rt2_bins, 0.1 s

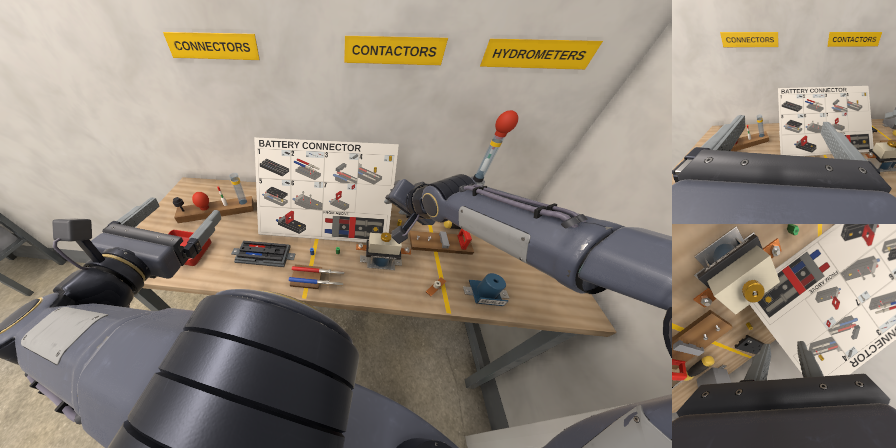R 546 55 186, 60 40 -69, -2 87 49, 38. L 247 402 306, 98 20 -9, 19 -98 -10, 110. Base. Head 21 46. Camera 46 29 608, 65 25 -72, 36 -93 0

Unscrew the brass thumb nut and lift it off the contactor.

0 123 129 129 133 157 103 167 128 128 128 128 128 128 0 128 128 128 128 128
